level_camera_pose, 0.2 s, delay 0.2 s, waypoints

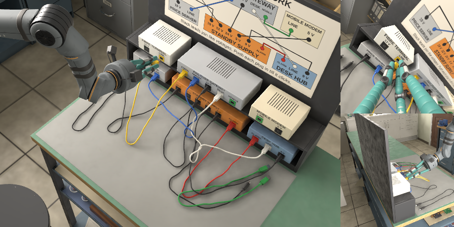R -21 1094 1047, 59 36 72, 23 -93 28, 16. Base. Camera 1257, 3 80 60, 100 -4 0
R495773512559536572523407528016 B500500500

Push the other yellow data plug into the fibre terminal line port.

R496773513559534573522406527000 B500501500
